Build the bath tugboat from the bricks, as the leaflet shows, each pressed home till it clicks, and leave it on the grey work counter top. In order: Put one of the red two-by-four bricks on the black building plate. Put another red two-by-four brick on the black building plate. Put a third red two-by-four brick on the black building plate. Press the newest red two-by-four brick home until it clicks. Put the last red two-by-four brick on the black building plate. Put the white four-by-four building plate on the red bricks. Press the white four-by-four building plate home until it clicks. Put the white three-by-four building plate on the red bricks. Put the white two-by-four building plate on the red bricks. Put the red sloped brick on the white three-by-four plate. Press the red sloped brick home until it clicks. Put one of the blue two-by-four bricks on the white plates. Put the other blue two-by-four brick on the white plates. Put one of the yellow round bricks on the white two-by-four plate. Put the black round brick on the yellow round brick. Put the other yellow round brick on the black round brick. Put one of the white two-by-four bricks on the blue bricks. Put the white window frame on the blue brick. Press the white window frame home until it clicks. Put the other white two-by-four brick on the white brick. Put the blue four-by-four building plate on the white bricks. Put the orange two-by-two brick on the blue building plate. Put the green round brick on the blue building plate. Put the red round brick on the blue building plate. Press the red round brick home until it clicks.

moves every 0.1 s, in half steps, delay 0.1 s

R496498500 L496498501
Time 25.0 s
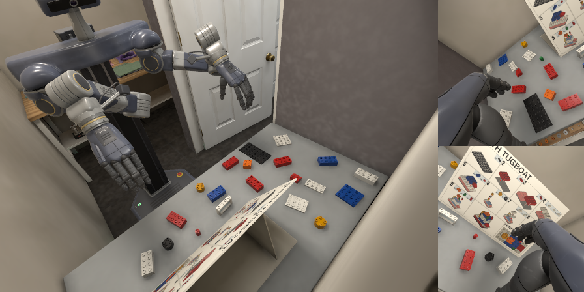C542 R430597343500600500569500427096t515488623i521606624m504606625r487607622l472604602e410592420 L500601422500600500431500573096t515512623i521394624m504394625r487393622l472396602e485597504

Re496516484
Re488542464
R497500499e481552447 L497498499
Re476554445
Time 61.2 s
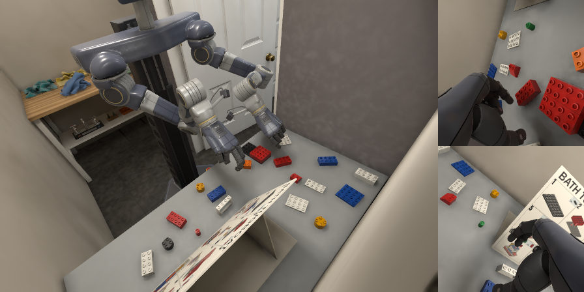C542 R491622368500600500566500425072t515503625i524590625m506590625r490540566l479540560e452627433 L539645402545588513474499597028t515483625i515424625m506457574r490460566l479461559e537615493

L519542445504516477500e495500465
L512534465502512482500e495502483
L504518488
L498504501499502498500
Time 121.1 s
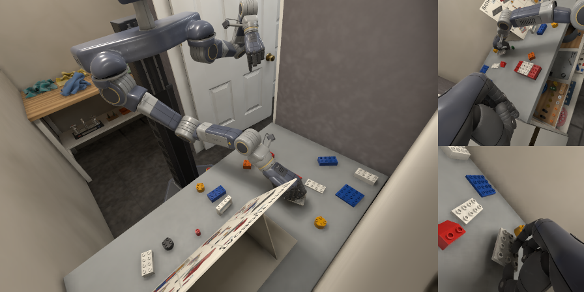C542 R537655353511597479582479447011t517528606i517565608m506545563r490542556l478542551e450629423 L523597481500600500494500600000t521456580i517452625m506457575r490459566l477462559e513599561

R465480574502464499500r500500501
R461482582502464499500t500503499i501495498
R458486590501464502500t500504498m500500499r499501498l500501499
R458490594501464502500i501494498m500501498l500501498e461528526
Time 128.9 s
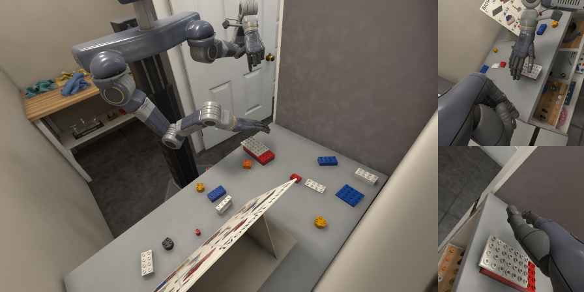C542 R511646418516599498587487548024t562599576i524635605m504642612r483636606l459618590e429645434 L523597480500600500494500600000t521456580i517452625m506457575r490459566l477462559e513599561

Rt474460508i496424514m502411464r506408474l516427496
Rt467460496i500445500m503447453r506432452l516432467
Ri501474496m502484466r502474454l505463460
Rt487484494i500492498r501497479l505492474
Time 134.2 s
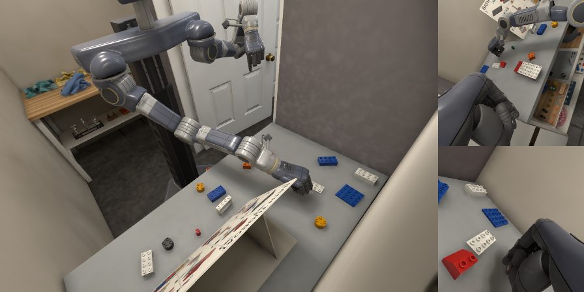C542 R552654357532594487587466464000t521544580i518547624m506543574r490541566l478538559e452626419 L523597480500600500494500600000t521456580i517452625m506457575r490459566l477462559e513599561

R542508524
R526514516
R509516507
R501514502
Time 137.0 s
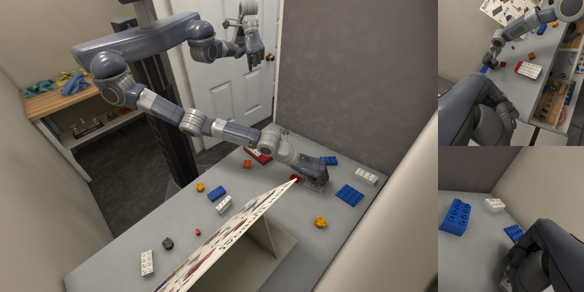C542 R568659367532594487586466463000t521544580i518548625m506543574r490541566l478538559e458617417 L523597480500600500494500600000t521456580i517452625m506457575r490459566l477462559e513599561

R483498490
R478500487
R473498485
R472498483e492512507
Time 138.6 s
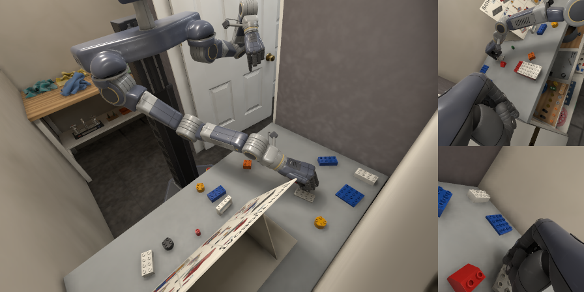C542 R555653359532594487586465464000t521544580i518548625m506543574r490541566l478538559e454624419 L523597481500600500494500600000t521456580i517452625m506457575r490459566l477462559e513599561

hold
R496490501
R496480501
hold
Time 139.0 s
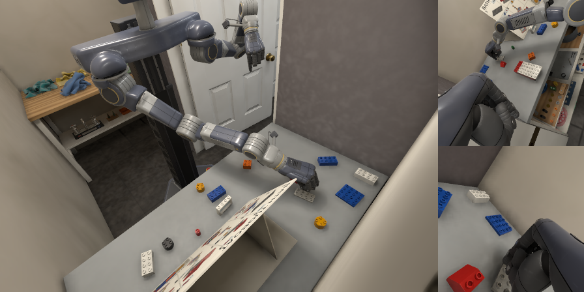C542 R555652359532594487586466464000t521544580i518548625m506543574r490541566l478538559e454624419 L523597480500600500494500600000t521456580i517452625m506457575r490459566l477462559e513599561

R497494499
hold
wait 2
Rt500500508i499509503
Rt498492529i497528504
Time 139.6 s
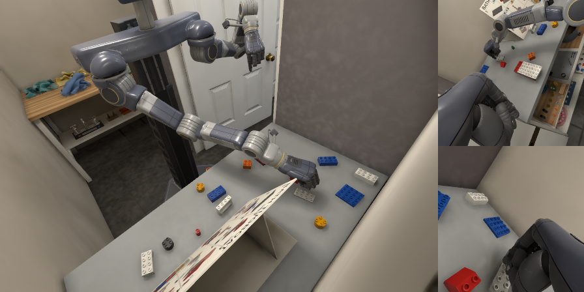C542 R555651359532594487586465464000t521544580i518548625m506543574r490541566l478538559e454624419 L523597480500600500494500600000t521456580i517452625m506457575r490459566l477462559e513599561

Rt495468542i497546502
Rt495449533i499545498l501501500
Rt497455514i500534495
Rt499473500
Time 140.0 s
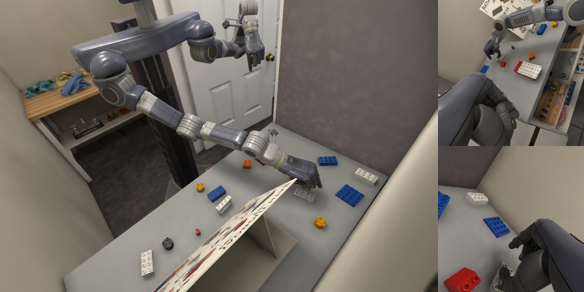C542 R555651359532594487586465464035t516516624i515589628m506543574r490541566l478539559e454624419 L523597480500600500494500600000t521456580i517452625m506457575r490459566l477462559e513599561

Rt499489498
hold
R496498500501502502500t500506501i500496502
R486498497503512507500t500515501i500489502
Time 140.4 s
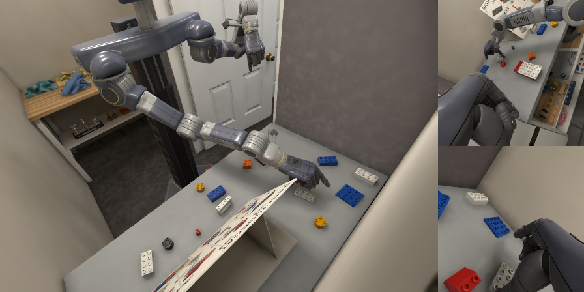C542 R555651359532594487586465464071t515489623i515605624m506543574r490541566l478539559e454624419 L523597480500600500494500600000t521456580i517452625m506457575r490459566l477462559e513599561

R476500494506524515500t500515498i500488501
R471504492508530516500t500512494i500487495
R471510492508528516500t500510487i500489490
R481508495506518510500t501510485i501487483
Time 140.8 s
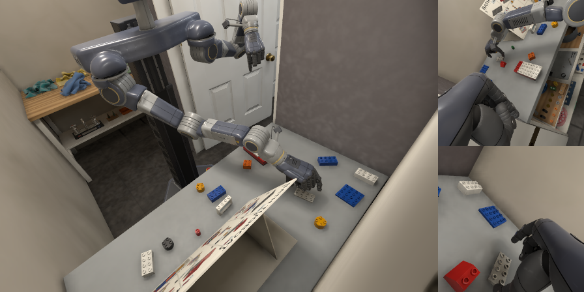C542 R550652357520597488581477447043t515507620i515588623m506543574r490541566l478539559e456622421 L523597481500600500494500600000t521456580i517452625m506457575r490459566l477462559e513599561

R493502498501506504500t501512488i501489487
Rt501512494i501490493
Rt500503500i500500501
Rt500509498i501491497m500500498r500500498l501500499
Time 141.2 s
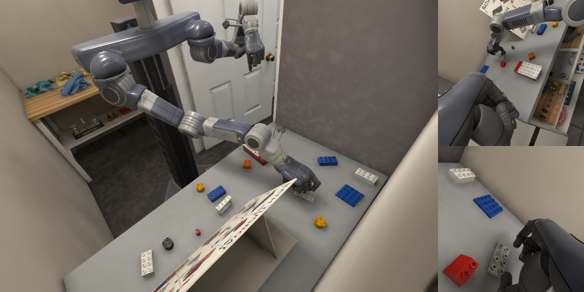C542 R549653357516598488579480442024t516520607i516575608m506543574r490541566l478539559e456622421 L523597480500600500494500600000t521456580i517452625m506457575r490459566l477462559e513599561

Rt500501499i500496499m500501500r500499500l501500500
Ri501496499m500500501
R496496501t501499500r500500501
Rt500505499i501493498m500500499r500501499l500500499
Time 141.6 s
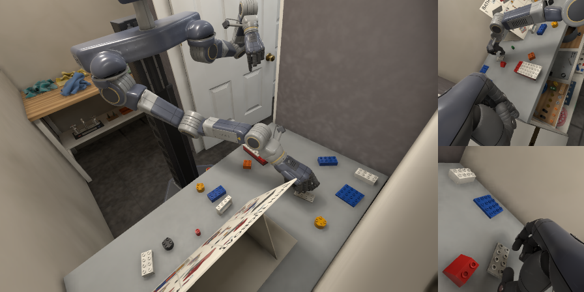C542 R549653357516598488579480442018t516524606i517569607m506544574r490540566l479539559e456622421 L523597480500600500494500600000t521456580i517452625m506457575r490459566l477462559e513599561

Rt500501500i499500500m500501500r500501500l500500501
Ri499502501m500500501l500500501
Rt500498501m500500501r500500501
R497510499
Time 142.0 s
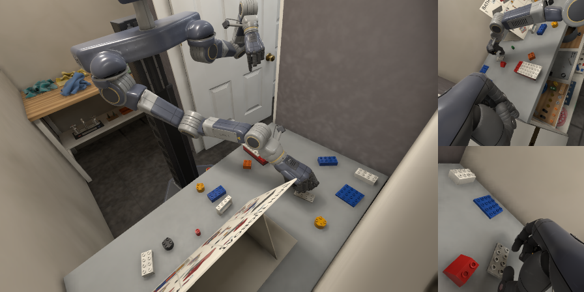C542 R549653357516598488579480442016t517525606i517569608m506544575r490541566l479539560e456622421 L523597480500600500494500600000t521456580i517452625m506457575r490459566l477462559e513599561

R497530499
R496540500
R496536500
R497526499
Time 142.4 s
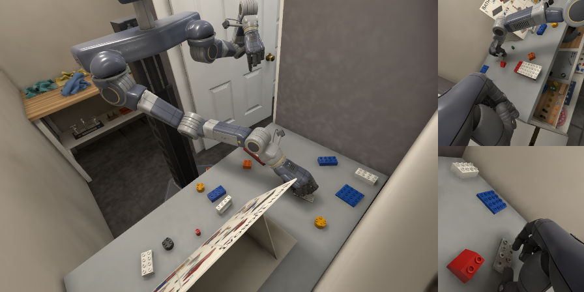C542 R549659357516598488579480442017t517525606i517570608m506544575r490541566l479539560e455623420 L523597480500600500494500600000t521456580i517452625m506457575r490459566l477462559e513599561

R497518499
R496512500
hold
hold
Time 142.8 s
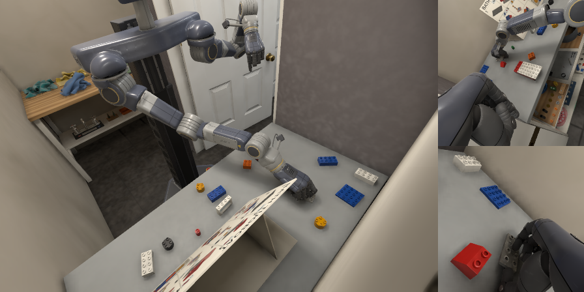C542 R549662357516598488579480442017t517525606i517570608m506544575r490541566l479539560e454624420 L523597481500600500494500600000t521456580i517452625m506457575r490459566l477462559e513599561

Rt501504500i501496500
Rt501505500i501495500
Ri501495500
Ri500495500
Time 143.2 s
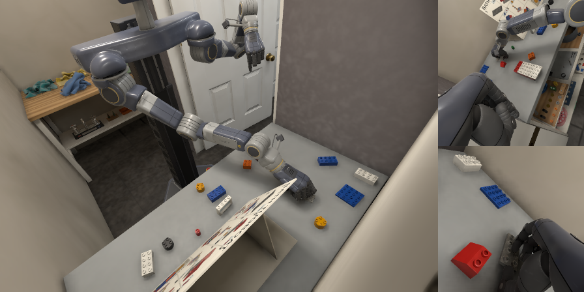C542 R549663357516598488579480442012t517527606i518566608m506544575r490541566l479539560e454624420 L523597481500600500494500600000t521456580i517452625m506457575r490459566l477462559e513599561

Rt500498500i500499500
Rt500501499i500497499m500500499r500500499l500500499
Rt501504498i501495498m500500497r500500497l501500497
Rt500503499i500497499
Rm500500497r500500497l501500497
Rt500503499i500496498m500500497r500500497l500500498
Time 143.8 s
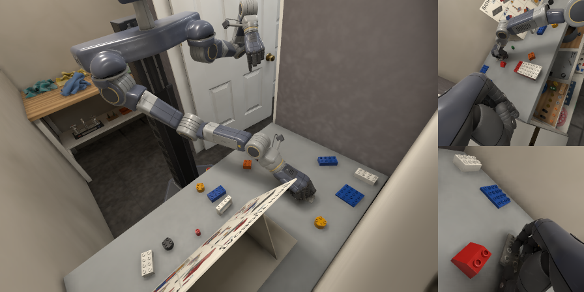C542 R549663357516598488579480442012t517528606i518565608m506544572r490540564l479539557e454624420 L523597481500600500494500600000t521456580i517452625m506457575r490459566l477462559e513599561

Rt501504498i501495497m500500497l500500498
Ri501494497m500500497r500500497l500501498
hold
R498502501m500500497r500501497l501501498
R497492499
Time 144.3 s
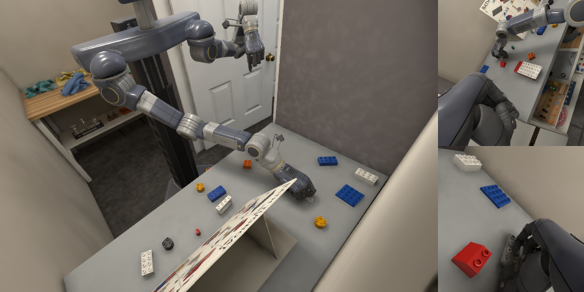C542 R549663357516598488579480442012t517528606i517565608m506544568r490540560l479540554e454624420 L523597481500600500494500600000t521456580i517452625m506457575r490459566l477462559e513599561

R497478499m500500497r500501498l500501498
R495466504499490498500
R490464513499480498500
R483468522500472500500t500504498m500501498r500501498l500501499e497506510
